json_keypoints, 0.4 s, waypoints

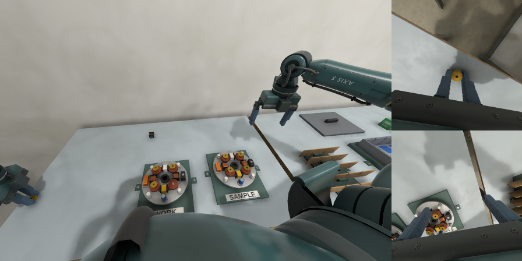R 380 -432 976, 1 1 -100, -36 -93 -1, 110. L 474 445 817, 0 0 -100, 100 3 0, 21. Base. Camera 107 -29 1297, 69 -26 -68, -35 -94 0
{"right": {"points": [378.8, -432.8, 1096.3, 403.2, -371.0, 977.1, 356.0, -492.1, 975.6]}, "left": {"points": [474.1, 444.4, 936.9, 494.5, 445.5, 816.8, 453.5, 444.2, 816.9]}, "base": [0.0, 0.0, 0.000]}

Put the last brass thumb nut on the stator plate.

{"right": {"points": [378.5, -433.0, 1096.3, 402.9, -371.1, 977.2, 355.8, -492.3, 975.6]}, "left": {"points": [474.2, 444.3, 946.0, 492.5, 445.3, 826.0, 455.8, 444.2, 826.0]}, "base": [0.1, 0.1, 0.000]}
